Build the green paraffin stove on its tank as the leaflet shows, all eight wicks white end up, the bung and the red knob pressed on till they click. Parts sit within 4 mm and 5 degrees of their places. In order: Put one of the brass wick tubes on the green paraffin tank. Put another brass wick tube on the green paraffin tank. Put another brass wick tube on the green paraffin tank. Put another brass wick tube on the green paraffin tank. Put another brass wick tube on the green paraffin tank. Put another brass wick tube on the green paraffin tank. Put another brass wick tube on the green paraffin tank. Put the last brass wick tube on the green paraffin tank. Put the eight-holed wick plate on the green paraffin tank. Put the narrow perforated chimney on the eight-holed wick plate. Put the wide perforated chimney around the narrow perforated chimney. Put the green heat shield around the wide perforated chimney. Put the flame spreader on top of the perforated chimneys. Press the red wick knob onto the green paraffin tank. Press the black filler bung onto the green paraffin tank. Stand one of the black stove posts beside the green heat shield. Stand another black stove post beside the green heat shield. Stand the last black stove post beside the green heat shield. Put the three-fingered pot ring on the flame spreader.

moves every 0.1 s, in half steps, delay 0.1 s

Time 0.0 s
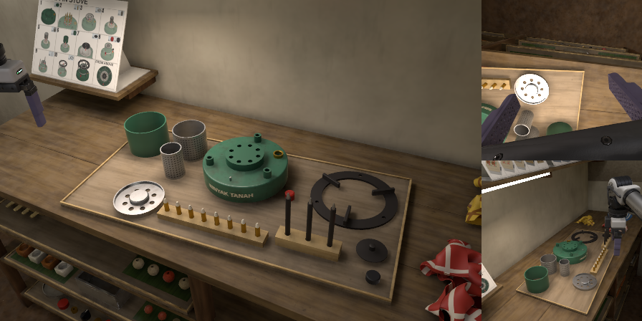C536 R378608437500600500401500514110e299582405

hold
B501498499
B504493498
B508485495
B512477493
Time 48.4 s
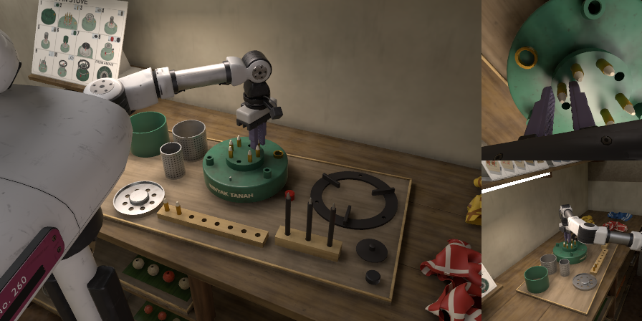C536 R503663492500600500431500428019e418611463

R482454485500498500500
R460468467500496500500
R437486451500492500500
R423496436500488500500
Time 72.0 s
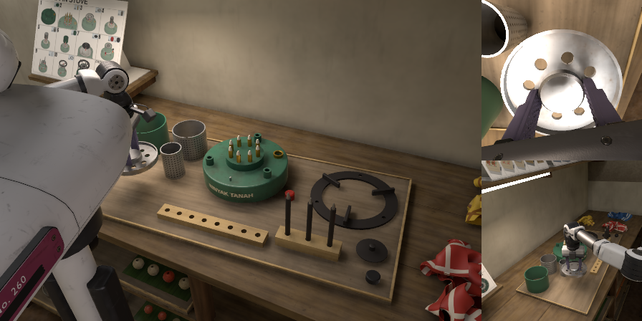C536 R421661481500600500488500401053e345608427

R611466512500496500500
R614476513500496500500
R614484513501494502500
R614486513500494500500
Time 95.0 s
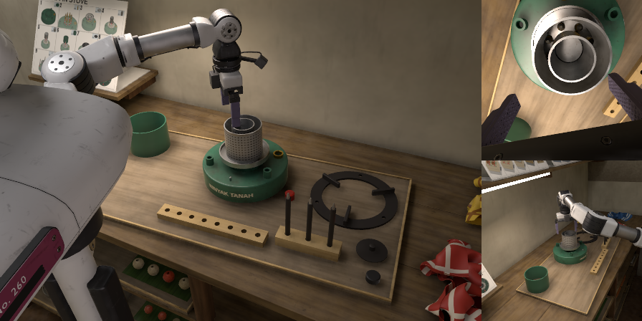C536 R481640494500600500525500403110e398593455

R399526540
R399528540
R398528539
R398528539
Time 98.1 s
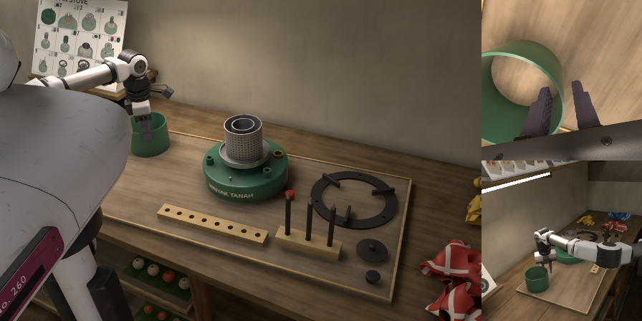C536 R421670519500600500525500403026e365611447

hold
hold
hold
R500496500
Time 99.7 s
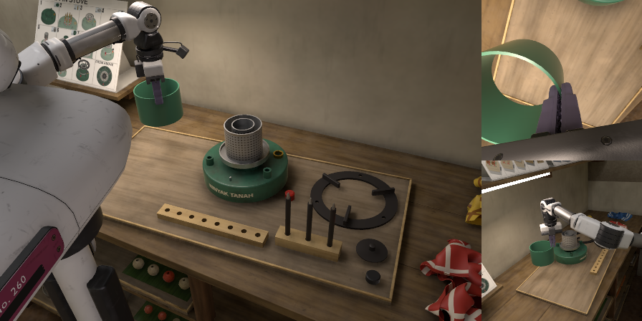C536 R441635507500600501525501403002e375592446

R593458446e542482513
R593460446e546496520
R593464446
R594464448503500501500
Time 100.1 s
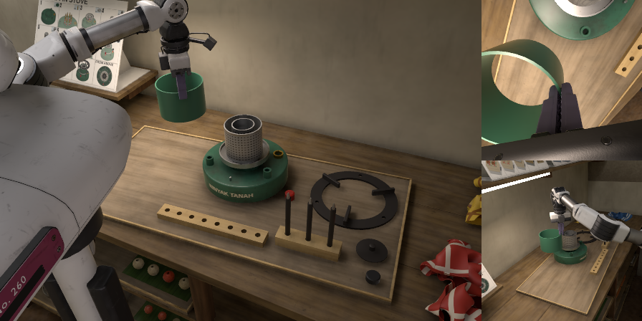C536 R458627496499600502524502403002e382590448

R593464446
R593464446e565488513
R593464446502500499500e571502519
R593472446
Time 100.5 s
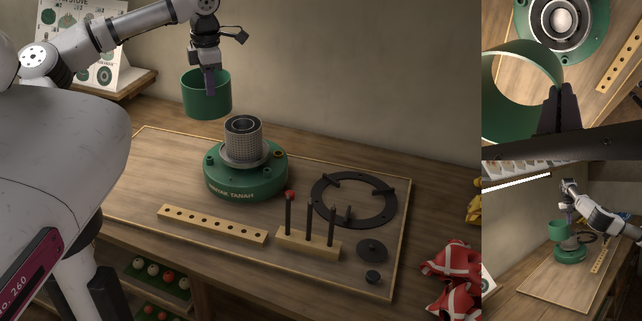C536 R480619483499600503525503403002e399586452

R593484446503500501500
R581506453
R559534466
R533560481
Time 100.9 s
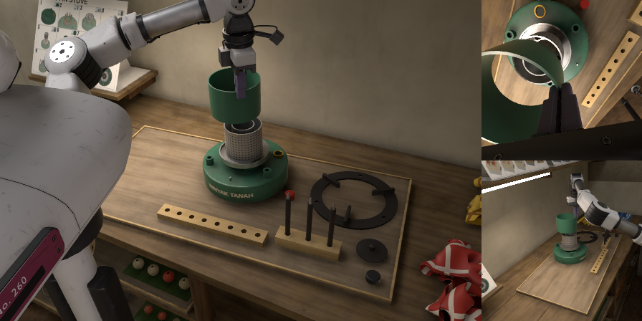C536 R497620474498600504525504403002e412585453

R514578492
R502586496
R497584499
R497568499
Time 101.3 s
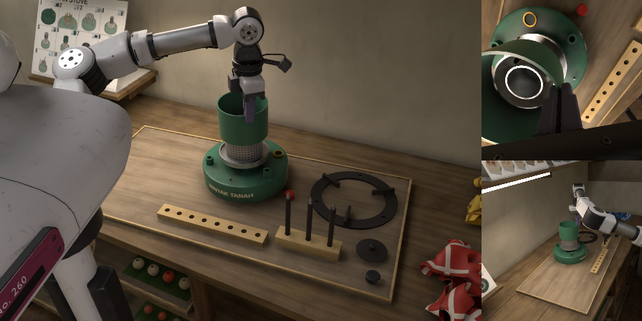C536 R498635473499600504525504403002e411590456

R500544500
R500522500
hold
R500502500
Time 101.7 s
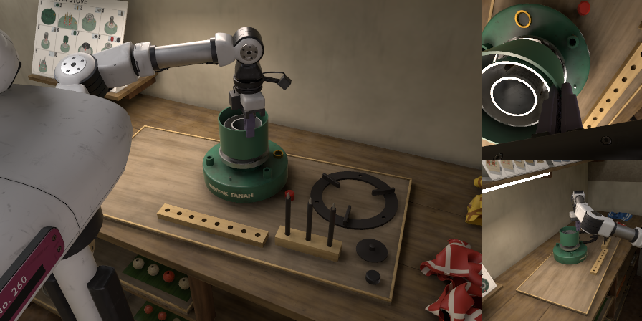C536 R498644473499600504525504403002e410595458

hold
hold
hold
R497502499502500499500
R497508499
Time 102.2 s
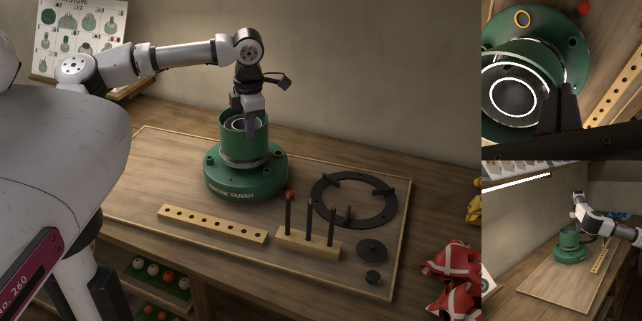C536 R498644473499600504525504403002e409595458

R499512498503500501500
R501516497
R501514497
R500512500
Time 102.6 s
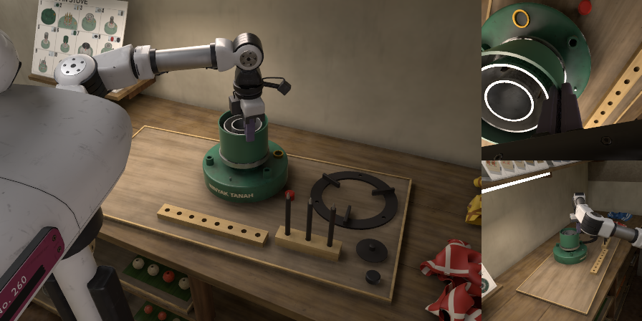C536 R498647472499600505525505403002e409596458

R500508500
R500504500
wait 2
R500500500
R500500500500500500510
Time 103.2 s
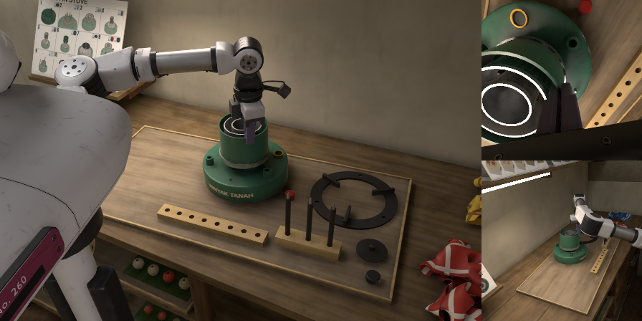C536 R498649472499600505525505403002e409597458

R500500500
hold
hold
R500498500
R500492500
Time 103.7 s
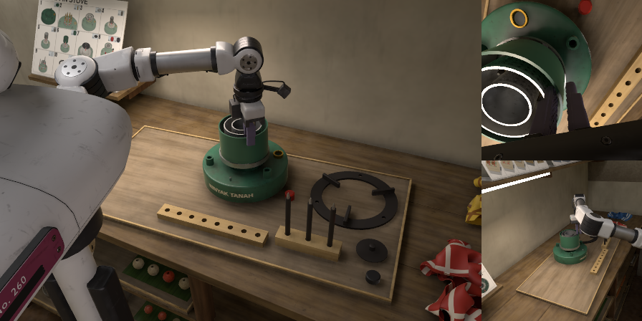C536 R498649472499600505525505403012e409597458

R500484500
R500470500
R503460498
R517468486
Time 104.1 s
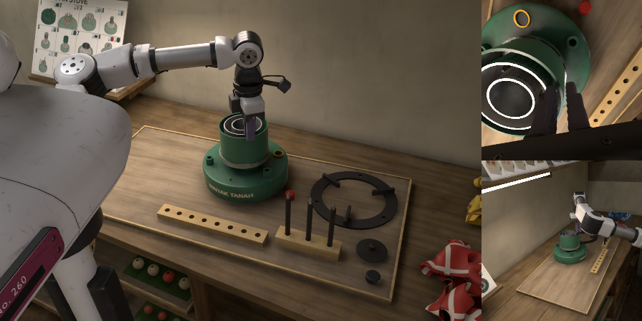C536 R498643472499600505525505403012e410594457

R536484470
R557504451
R572520437497500499500
R580530431
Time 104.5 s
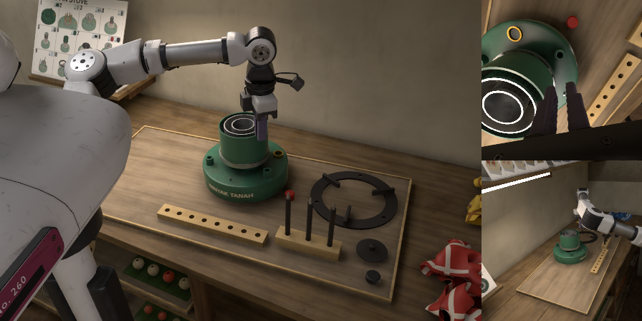C536 R509643463499600504525504403012e419593457

R581534432
R580532431
R580532431499500498500
R582532430
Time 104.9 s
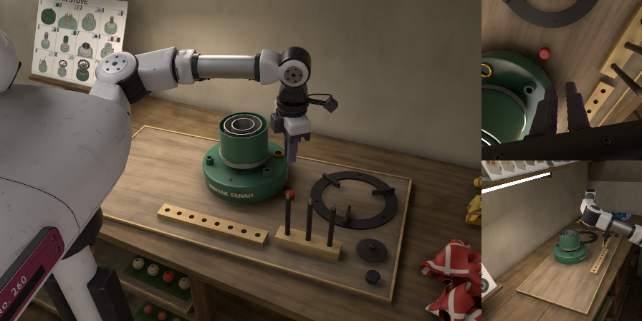C536 R524649450499600503525503403012e432595456

R581534432497500499500
R581534432
R580534431
R582534430
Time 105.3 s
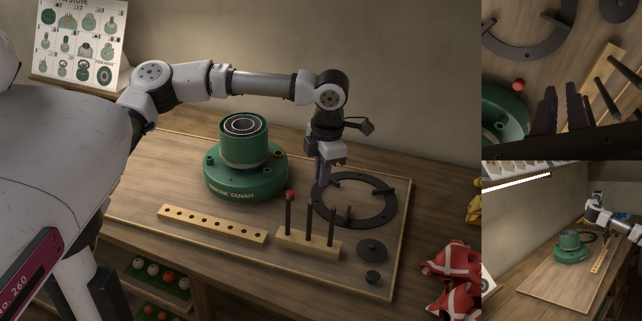C536 R540656436499600501525502403012e450599452

R580534431499500498500
R579534433
R576536435499500498500
R563540445
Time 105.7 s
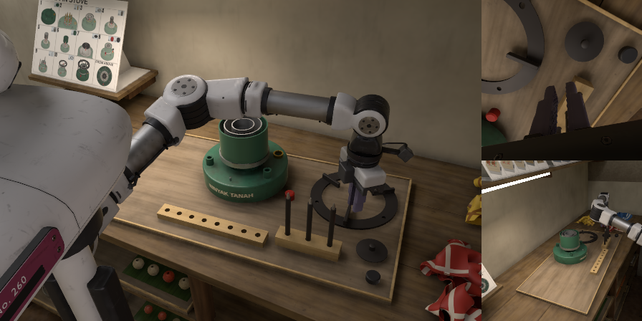C536 R557663421499600501525501403012e467604444

R546544460
R525538479
R508532493
R500518500
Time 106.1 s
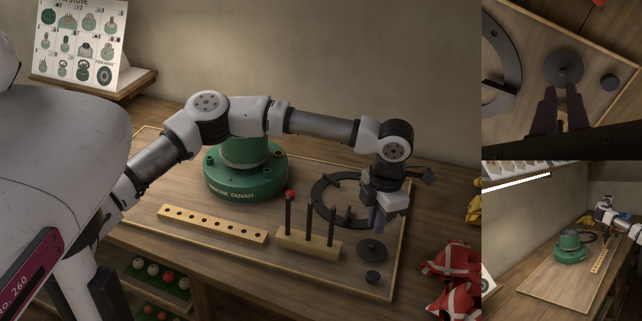C536 R565672414500600500525500403012e478610437

R500508500
R500502500
hold
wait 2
R500512500500500500520
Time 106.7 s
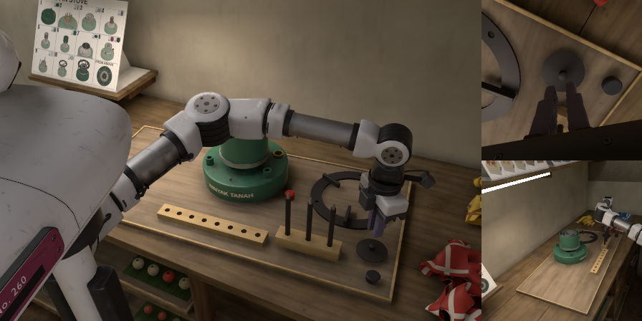C536 R565673414500600500525500403012e478611437

R500524500
R501532497
R501532497
R501530497
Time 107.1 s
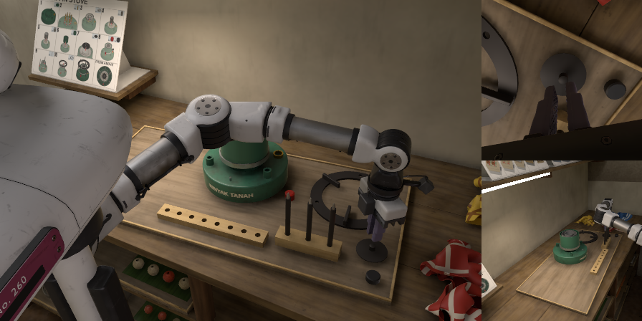C536 R565678414500600500525500403017e478613437

R501530497
R501530497
R499528498
R500520500
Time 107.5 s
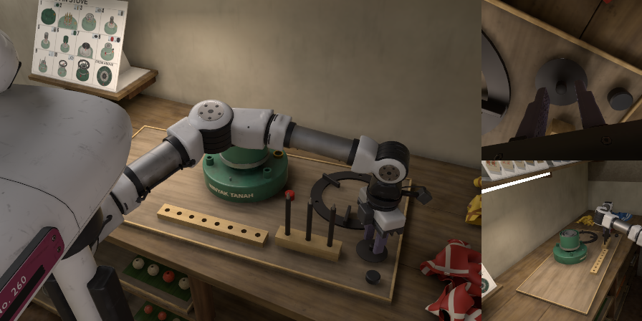C536 R566684413500600500525500403032e479616437

R498512501
R500504500
hold
hold
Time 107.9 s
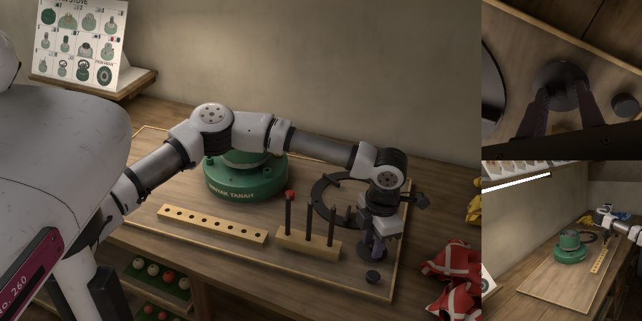C536 R565686414500600500525500403032e479617437

R500500500500502500468
hold
hold
hold
hold
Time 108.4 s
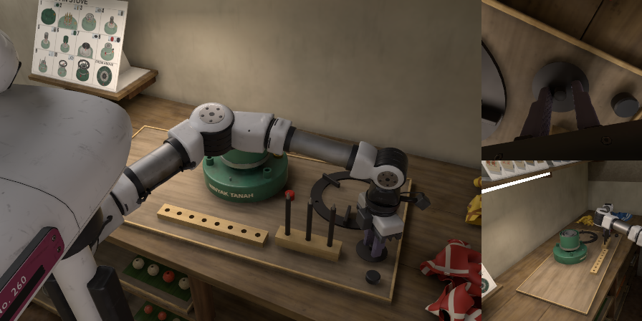C536 R565686414500600500524500403014e479617437

hold
R500498500
R500492500
R500480500
R500466500
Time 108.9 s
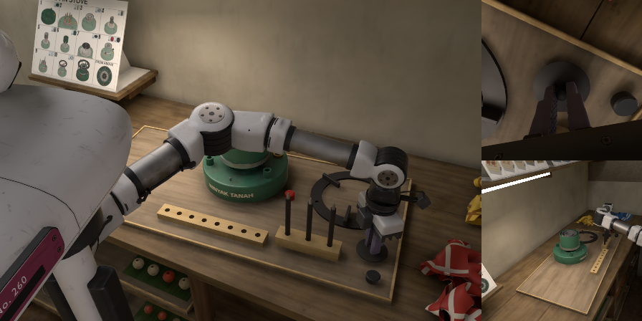C536 R565684413500600500524500403013e479616437

R493450508
R479434524
R462428543
R445434557498498501500
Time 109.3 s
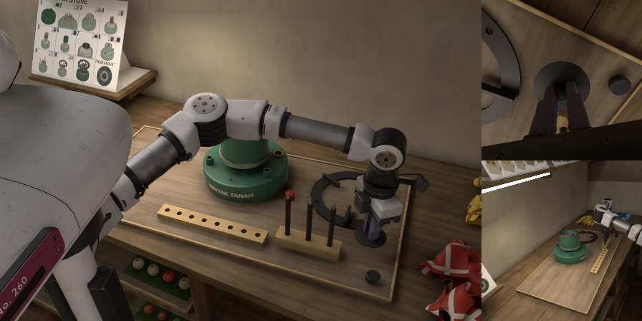C536 R561672418500600501524500403013e473610440

R435442568
R429448573
R429452573
R429454573
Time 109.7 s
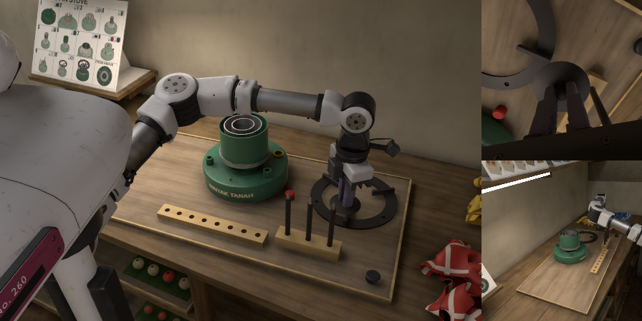C536 R549662431500600500525500403013e462604447

R430452575500500500500
R428452576
R427452574
R429452573
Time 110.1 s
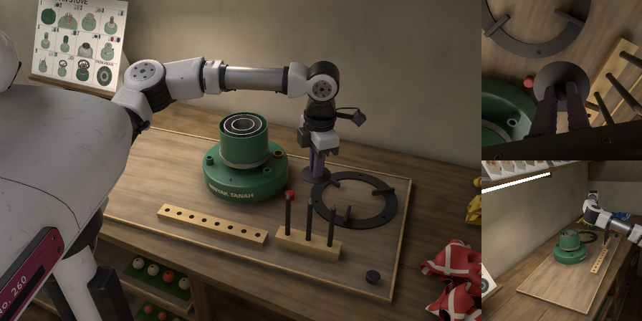C536 R532651448501600500525500403013e442598455

R429454573
R429452573
R429452573
R429452573498500501500
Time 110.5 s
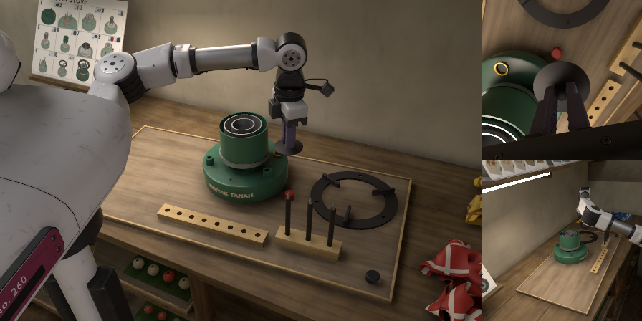C536 R518641464500600500525500403013e428594457

R428456576
R428456576
R429466573
R432480570
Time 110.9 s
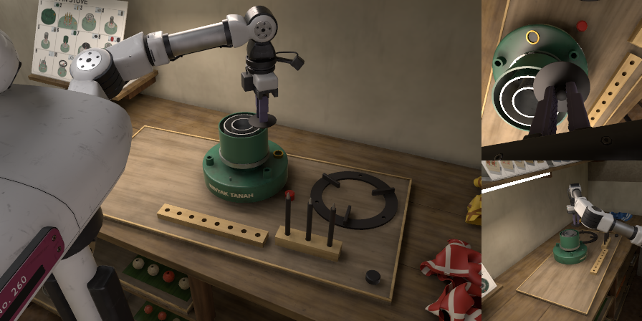C536 R503632479500600500524499403013e417592457

R444502558
R463528540
R482542520
R492540507
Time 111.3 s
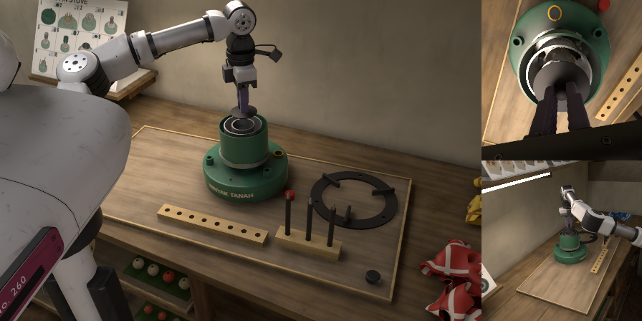C536 R494636488500600500525500403013e411595458

R498526501
R500514500
hold
hold
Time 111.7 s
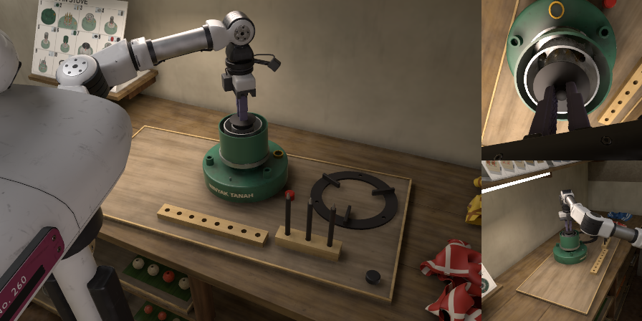C536 R494640489500600500524500403013e410596458

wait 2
R500504500502500499500
R500510500
R499514498
R500512500
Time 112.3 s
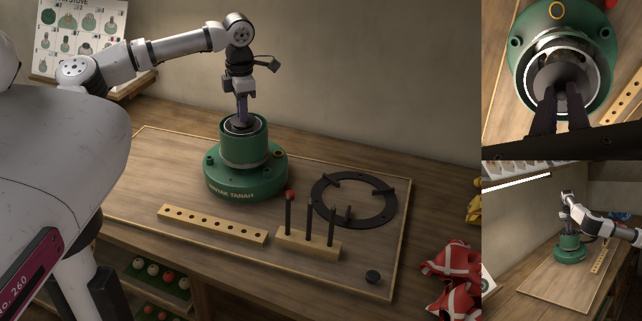C536 R494642488500600501525500403013e409597458

R500510500
hold
hold
R500500500
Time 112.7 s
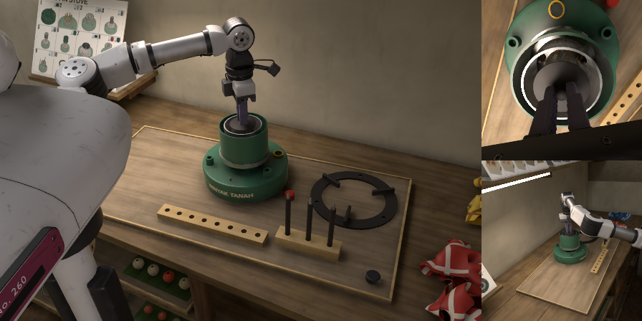C536 R494643489500600501525500403013e409598459

hold
hold
R500500500500500500529
hold
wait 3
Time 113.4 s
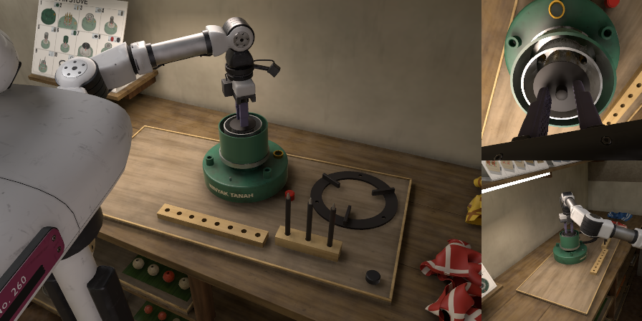C536 R494643489500600501525500403036e409598459

hold
R500496500
R500486500
R502476499
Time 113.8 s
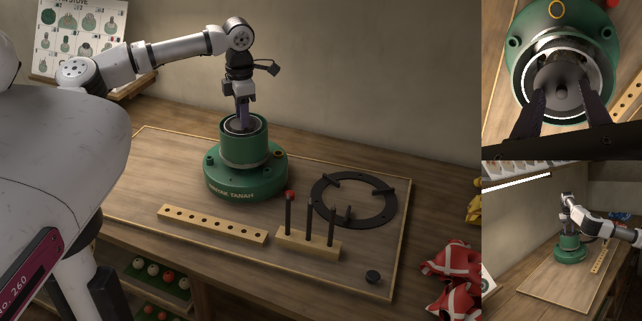C536 R494642488500600501525500403042e409597458

R500472500
R509472492501504502500
R525474479499512505500
R548482459499522510500
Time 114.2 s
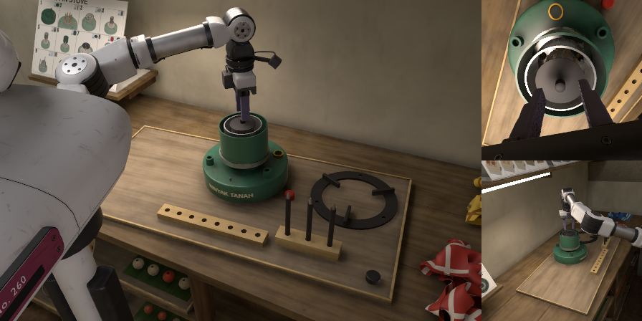C536 R496636486499600500521501402042e412595458

R566494443496530514500
R578506434497534515500
R579518433500534516500
R571538438502534515500
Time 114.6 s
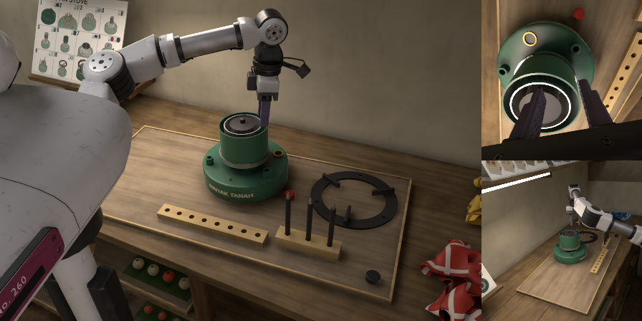C536 R511637474489599501498500400042e430594456

R558562448500534516500
R544584461502536515500
R532598472502536515500
R521602484504534514500
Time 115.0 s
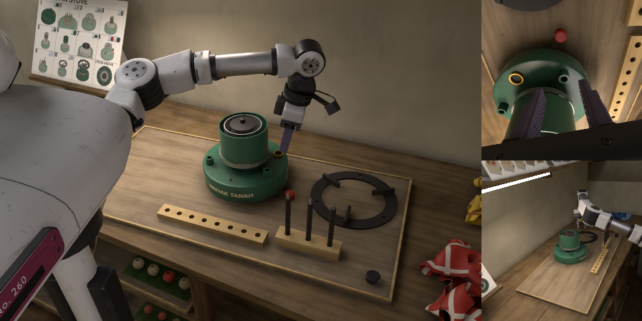C536 R521653465478597506473500404042e443601455

R511604491505534513500
R507598496505532513500
R503586498504528511500
R502564499504518507500
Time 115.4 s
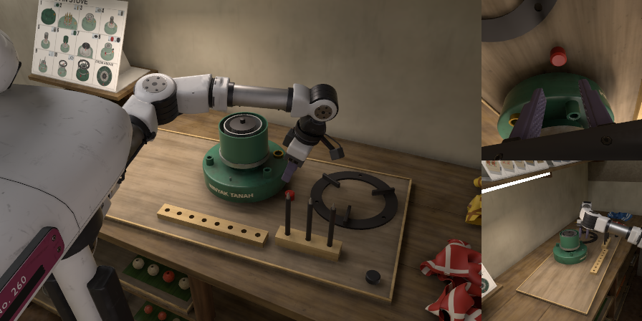C536 R523671464471595514454500411042e448608455

R497544499
R498526501500502500500
R500514500
hold
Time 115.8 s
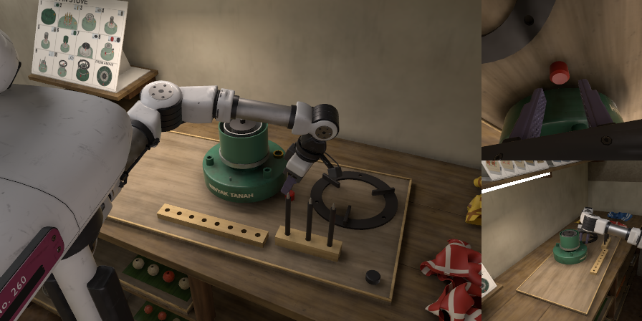C536 R523680464470594517449500414042e450613456

hold
R500500500
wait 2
R500508500
R502518499
R502530499
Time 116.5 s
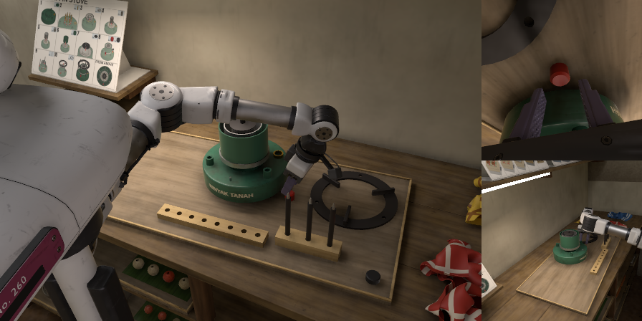C536 R523681464471594517449500414042e451614456

R502536499
R500528500
R500514500
hold
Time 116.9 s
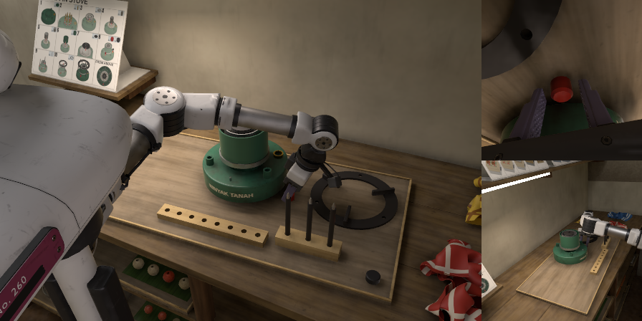C536 R523687464470594517449500414042e451616456

hold
hold
R500500500500500500460
R500500500500500500460
R500500500500500500460
